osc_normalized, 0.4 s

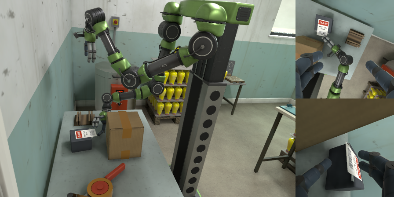R 522 -28 75, 42 89 -20, 34 5 94, 50, tips 0 -34 145, 12 33 146, -12 33 146. L 569 -132 493, 6 -8 -100, 28 -96 9, 80, tips 0 49 146, 12 -48 147, -12 -48 147. Base. Camera 558 1038 785, -27 -87 -41, -96 25 11

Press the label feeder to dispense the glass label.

[0.131, 0.133, 0.000, 0.009, -0.010, 0.000, 0.39, 0.000, 0.046, 0.000, 0.000, -0.036, 0.000, 0.000, -0.036, 0.000, 0.000, 0.000, 0.000, 0.000, 0.000, 0.000, 0.20, 0.000, -0.101, 0.000, 0.000, 0.105, 0.000, 0.000, 0.103, 0.000, 0.000, 0.000, 0.000]
